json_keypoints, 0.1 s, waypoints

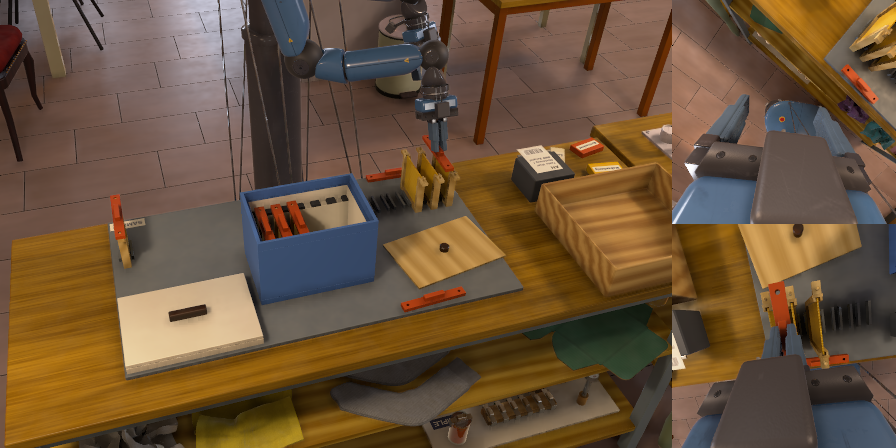R 503 -19 172, 35 -20 -91, -50 -86 0, 11. L 286 214 213, 39 0 -92, 0 -100 0, 94. Base. Camera 1326 -1317 1200, -51 57 -65, 73 68 2
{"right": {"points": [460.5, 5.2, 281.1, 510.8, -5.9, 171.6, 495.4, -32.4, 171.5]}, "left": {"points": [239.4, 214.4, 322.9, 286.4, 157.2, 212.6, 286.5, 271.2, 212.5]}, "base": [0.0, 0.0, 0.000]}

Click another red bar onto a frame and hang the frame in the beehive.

{"right": {"points": [469.5, 20.6, 276.4, 517.2, 5.7, 166.8, 507.3, -11.7, 166.7]}, "left": {"points": [239.8, 214.9, 322.7, 286.8, 157.7, 212.4, 286.9, 271.7, 212.3]}, "base": [0.4, -0.2, 0.000]}
